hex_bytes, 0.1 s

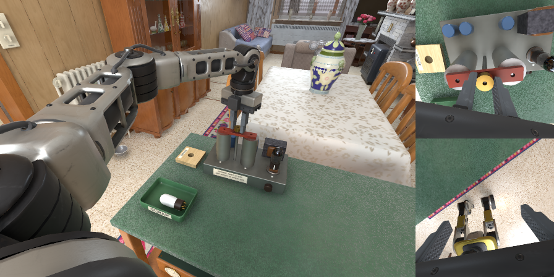R 348 44 28, 0 100 0, 70 0 -71, 110. L 97 332 539, 0 100 0, 76 0 -65, 25. Base. Head 45 35. Camera 1301, 0 57 82, 100 0 0

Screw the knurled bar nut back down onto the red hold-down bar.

80080080080080080000080080180D80280253AADA800800800800800
